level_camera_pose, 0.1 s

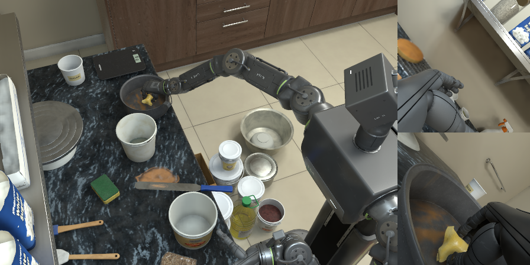R -210 1221 1146, -31 93 21, -88 -36 29, 21, tips 13 13 105, 19 47 107, 3 47 107, -11 43 103, -25 44 93. L 37 909 353, -88 -1 48, 47 -13 87, 81, tips 13 10 103, 18 -89 104, 3 -89 105, -11 -90 102, -24 -88 86. Camera 1255, 1 79 62, 100 -1 0
R448805537469593521412464529021t500500500i500500500m500500500r500500500l500500500 L509727338412499548547487587081t500500500i500500500m500500500r500500500l500500500

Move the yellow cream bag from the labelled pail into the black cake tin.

R447806536469593521412464529041t499497500i499521499m500520499r499525499l500524500
